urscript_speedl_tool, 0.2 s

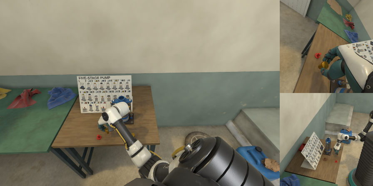R -207 655 408, 0 100 0, -98 0 19, 20, tips 15 30 124, 24 64 125, 6 65 125, -10 40 60, -21 40 54. Base. Head -42 41. Camera 756, 0 65 76, 100 0 0

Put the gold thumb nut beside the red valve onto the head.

speedl(in_tool([-0.073, -0.003, -0.213, 0.03, -0.03, -0.58]), a=5)
rq_move(242)
set_thumb([0.000, 0.000, 0.000])
set_index([0.000, 0.000, 0.000])
set_middle([0.000, 0.000, 0.000])
set_ring([0.001, 0.004, -0.008])
set_little([0.000, 0.000, 0.000])
set_base([0.000, 0.000, 0.00])
set_head([0.00, 0.00])
